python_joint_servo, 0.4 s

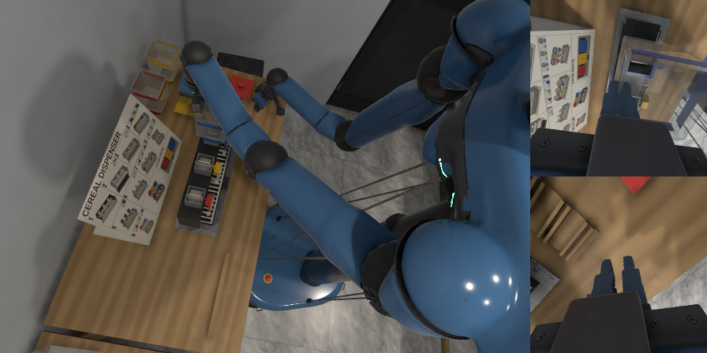R joints 24 4 82 0 -76 -1, 462 -382 90, 16 -7 -98, -39 -92 0, 14. L joints -34 52 44 0 -97 -43, 601 -137 314, -1 0 -100, -97 -23 1, 3. Torso joints 805. Base. Camera 335 352 1179, -1 -39 -92, -90 -39 18
right.servo_j([0.413, 0.071, 1.427, 0.003, -1.321, -0.011])
right.gripper.move(0.014)
left.servo_j([-0.592, 0.914, 0.775, 0.008, -1.694, -0.748])
left.gripper.move(0.003)
torso.move(0.805)
base.move(0.000, 0.000, 0.000)

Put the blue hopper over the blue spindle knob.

right.servo_j([0.414, 0.071, 1.426, 0.003, -1.321, -0.012])
right.gripper.move(0.049)
left.servo_j([-0.592, 0.911, 0.783, 0.008, -1.699, -0.749])
left.gripper.move(0.018)
